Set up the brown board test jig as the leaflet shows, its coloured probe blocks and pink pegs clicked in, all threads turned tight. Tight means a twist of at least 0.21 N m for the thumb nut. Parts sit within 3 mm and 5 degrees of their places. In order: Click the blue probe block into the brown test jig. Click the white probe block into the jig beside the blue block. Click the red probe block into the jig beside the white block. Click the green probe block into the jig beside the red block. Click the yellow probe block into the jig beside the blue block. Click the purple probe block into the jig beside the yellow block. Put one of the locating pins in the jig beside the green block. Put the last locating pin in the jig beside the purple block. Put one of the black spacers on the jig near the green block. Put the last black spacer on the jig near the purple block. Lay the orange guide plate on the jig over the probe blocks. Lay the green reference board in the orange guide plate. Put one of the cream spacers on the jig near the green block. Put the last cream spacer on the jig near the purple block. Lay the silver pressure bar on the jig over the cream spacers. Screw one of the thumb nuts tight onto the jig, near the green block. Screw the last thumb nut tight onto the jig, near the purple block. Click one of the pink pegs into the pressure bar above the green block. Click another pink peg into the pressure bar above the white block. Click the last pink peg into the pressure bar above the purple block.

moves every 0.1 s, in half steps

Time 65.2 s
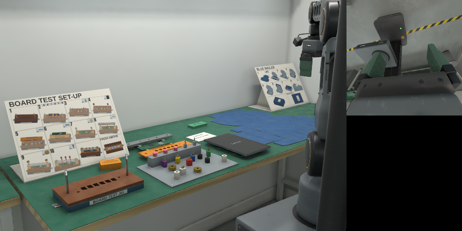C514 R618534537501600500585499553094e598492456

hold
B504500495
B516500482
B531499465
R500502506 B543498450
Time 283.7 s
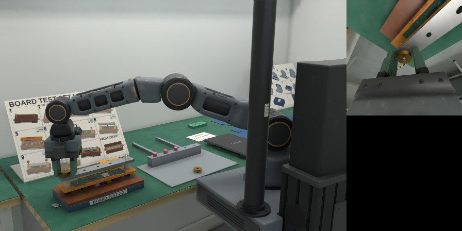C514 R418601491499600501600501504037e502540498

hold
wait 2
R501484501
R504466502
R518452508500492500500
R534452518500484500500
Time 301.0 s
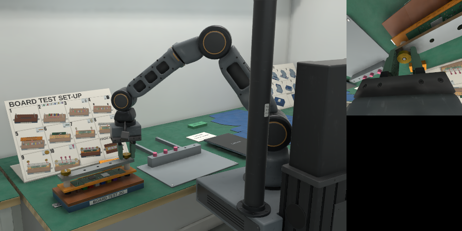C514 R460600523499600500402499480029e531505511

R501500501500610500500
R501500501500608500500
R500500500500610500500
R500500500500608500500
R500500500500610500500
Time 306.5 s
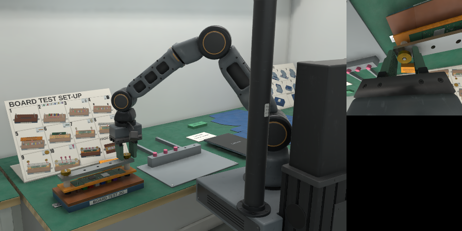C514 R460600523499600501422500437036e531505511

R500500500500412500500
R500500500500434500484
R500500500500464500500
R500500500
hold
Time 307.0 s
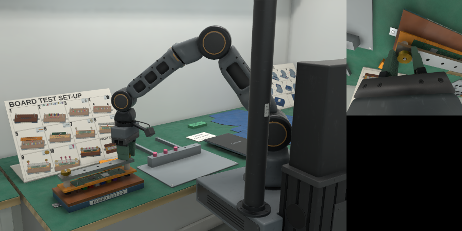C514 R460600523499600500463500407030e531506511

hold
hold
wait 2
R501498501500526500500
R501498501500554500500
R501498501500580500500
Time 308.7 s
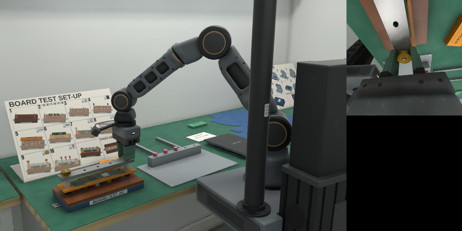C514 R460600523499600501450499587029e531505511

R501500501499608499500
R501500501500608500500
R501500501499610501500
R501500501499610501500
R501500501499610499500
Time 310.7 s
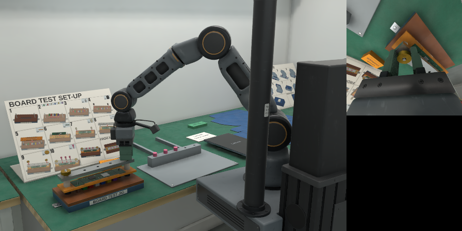C514 R460600523499600500504500400034e531506511

R500500500500496500500
R500500500500474500500
R500500500500448500503
R500500500500420500500
R500500500500400500500
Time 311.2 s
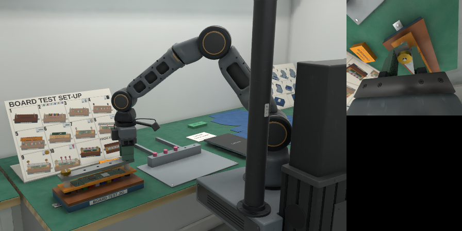C514 R460600523499600500539500408033e531506511

R500500500500392500500
R500500500500392500500
R500500500500390500500
R500500500501390501500
R500500500501390501500
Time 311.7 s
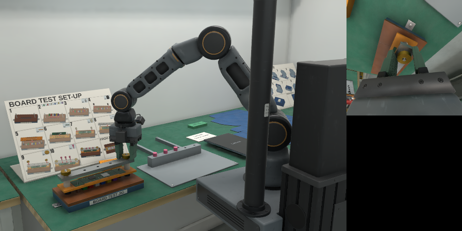C514 R460600523499600500599501487036e531506511

R500500500500390500500
R500500500500392500500
R500500500500392500500
R500498500500392500500
R500500500500390500500
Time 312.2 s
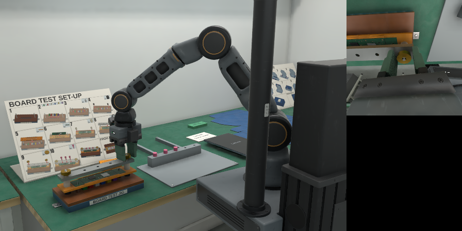C514 R460600523499600500562501579036e531506511

R501500501500390500500
R501500501501390499500
R500500500501390501500
R500500500501392501500
R500500500500392500500
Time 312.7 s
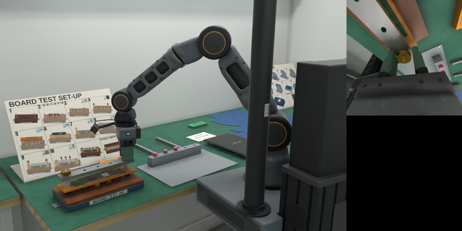C514 R460600523499600500464499593036e531506511

R500500500500390500500
R500500500500392500500
R500498500501390501500
R500500500501390501500
R501500499501390499500
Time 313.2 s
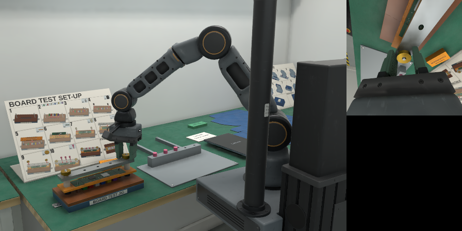C514 R460600523499600500401499516036e531506511

R500500500501390499500
R500500500500392500500
R501500501500392500500
R501500501500394500500
R500500500500410500500
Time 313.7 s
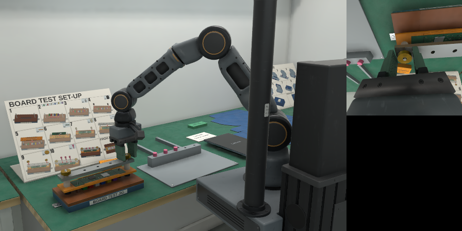C514 R460600523500600501436500424036e531506511

R500500500500434500485
R500498500500464500500
hold
hold
hold
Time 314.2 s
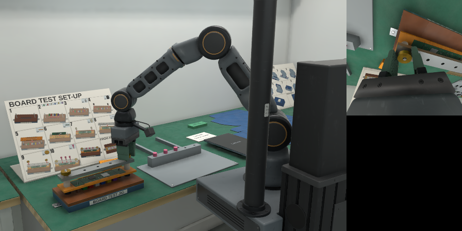C514 R460600523500600500462500407029e531506511

hold
hold
hold
R501500501500526500493
R501500501500554500500
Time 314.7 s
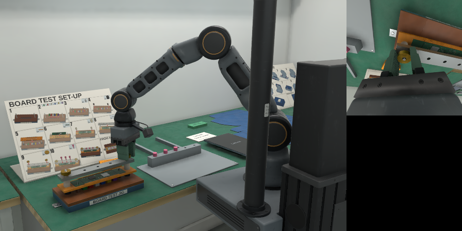C514 R460600523500600500450500413027e531506511

R501500501500580500500
R501500501500600500500
R501500501500608500500
R501500501500610500500
R501500501500612500500
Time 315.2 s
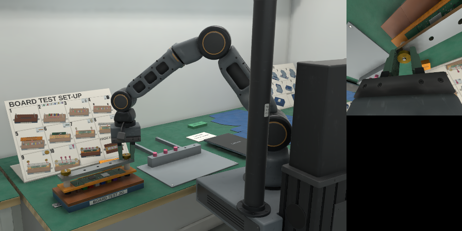C514 R460600523500600500400500490027e531506511

R501500501500610500500
R501500501500610500500
R501500501499610501500
R501500501499610501500
R501500501500610500500
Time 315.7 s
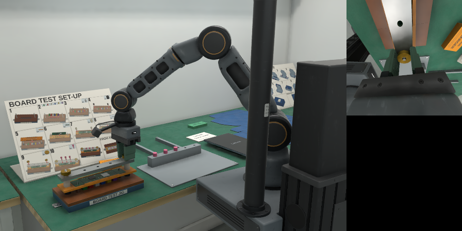C514 R460600523499600500441499580027e531506511

R501500501500610500500
R501500501500610500500
R501500501500610500500
R501500501499610499500
R501500501499608499500
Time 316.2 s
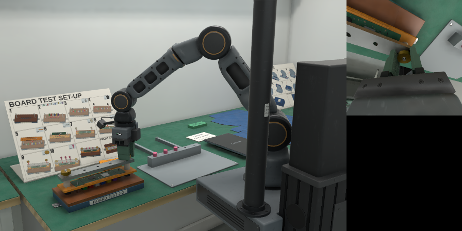C514 R460600523499600501539500592027e531506511

R501500501500610500500
R501500501500610500500
R501500501499610501500
R501502501499610501500
R501500501499610501500
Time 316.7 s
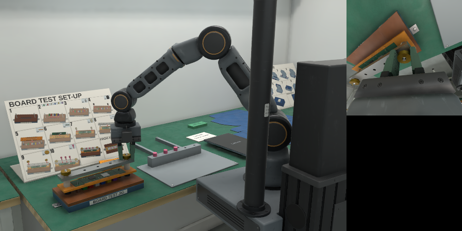C514 R460600523499600501599501513027e531506511

R501500501500610500500
R501500501500610500500
R501502501499610501500
R501502501499610501500
R501502501500610500500
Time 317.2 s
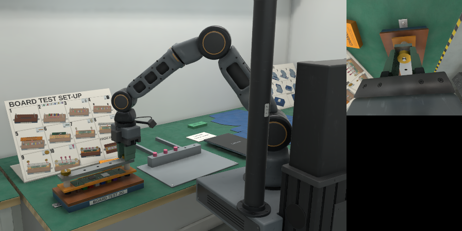C514 R460600523499600500561501421027e531506511

R501502501500606500500
R501500501500586500500
R501500501500564500510
R501500501500536500506
hold
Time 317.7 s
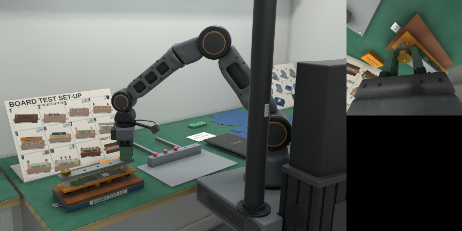C514 R460601523499600501504501400036e531506511

hold
R499500499500496500503
R499500499500474500500
R500500500500446500500
R500500500500416500500
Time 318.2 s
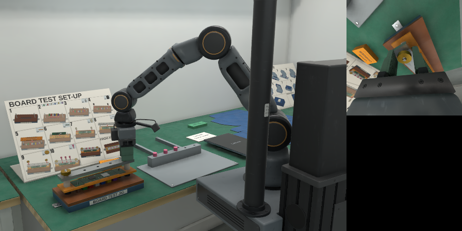C514 R460601523499600501533501405036e531506511

R500500500500396500500
R500500500500386500500
R501500501500384500500
R501500501500386500500
R500500500500388500500
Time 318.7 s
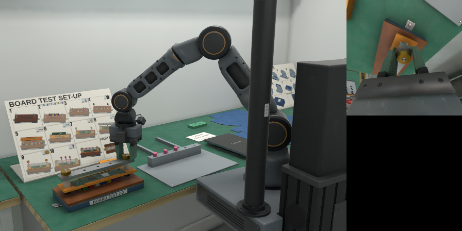C514 R460601523499600500599501484036e531506511

R500500500500386500500
R500500500500384500500
R500500500500384500500
R500500500501386501500
R500500500501384501500
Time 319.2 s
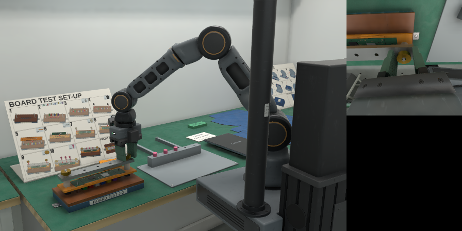C514 R460601523499600500560501580036e531506511

R500500500500386500500
R500500500501386499500
R500500500501386499500
R500498500500386500500
R500500500500388500500
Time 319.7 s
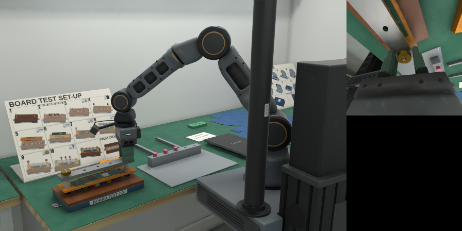C514 R460601523500600500457500590036e530506511

R501500501500406500500
R500500500500430500481
R500500500500462500500
R500500500500486500500
hold
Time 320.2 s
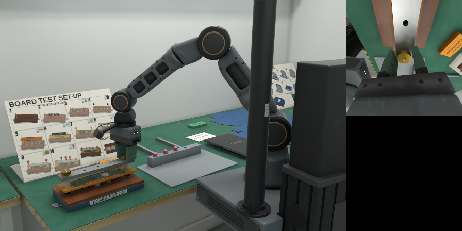C514 R460601523500600500423500563033e530506511

hold
hold
hold
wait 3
R500498500500526500500
R500498500500556500500
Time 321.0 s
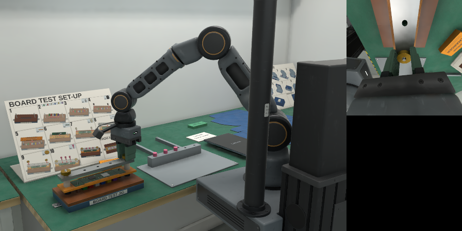C514 R460601523500600500428500569027e530506511

R500498500500580500500
R500500500500598500500
R500500500500608500500
R500500500500608500500
R500500500500610500500
